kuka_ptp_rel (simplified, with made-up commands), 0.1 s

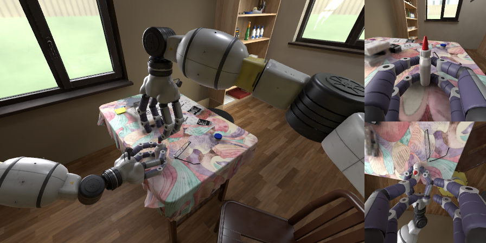R joints 99 -8 -82 60 -80 99 12, 690 189 235, -7 6 -100, -53 -85 -2, 51, tips 29 -38 234, 29 38 234, -29 38 234, -29 -38 234. L joints 83 60 -120 126 -38 -42 -154, 731 216 49, 83 -52 -21, -53 -85 0, 25, tips 29 25 233, 29 -26 233, -29 -25 233, -29 25 233. Torso joints 518. Camera 159 13 660, 81 12 -57, 15 -99 0

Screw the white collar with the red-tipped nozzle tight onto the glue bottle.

R: PTP_REL {A1 0.26, A2 1.47, A3 0.34, A4 2.04, A5 0.39, A6 0.39, A7 0.71}
R: GRIP(50.6)
L: PTP_REL {A1 0.06, A2 -0.44, A3 0.41, A4 -1.11, A5 0.12, A6 0.71, A7 0.43}
L: GRIP(10.4)
